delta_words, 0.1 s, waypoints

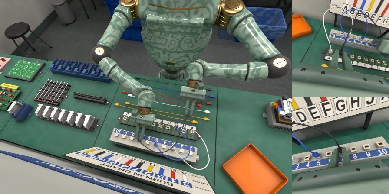R -97 731 208, -20 57 -80, -97 0 25, 13. L 146 677 307, -21 58 -78, -97 -1 26, 13. Base. Camera 818, -8 86 51, 100 9 0

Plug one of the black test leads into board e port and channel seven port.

R left 2 down 21 away 2 tipaway 3 tipright 1 close 13 L left 1 down 2 near 2 tipaway 0 close 13 B500500500
